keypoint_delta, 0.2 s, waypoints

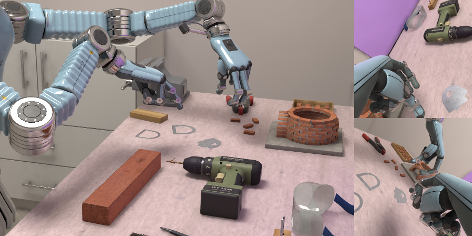R -49 474 1447, 1 100 0, 94 -1 34, 0, tips 34 119 85, 32 167 127, 6 63 69, -10 58 62, -21 57 57. L 148 461 1548, -16 96 22, -58 -27 77, 45, tips 16 -58 128, 26 -119 127, 7 -120 127, -10 -63 72, -21 -61 63. Camera 1373, 1 32 95, 100 -2 0

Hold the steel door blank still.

R498497500500500500500500500t501500500i500499500m500500500r500500500l501500500 L501498501502500498497498505t500499500i500500500m500500500r500500500l501500501
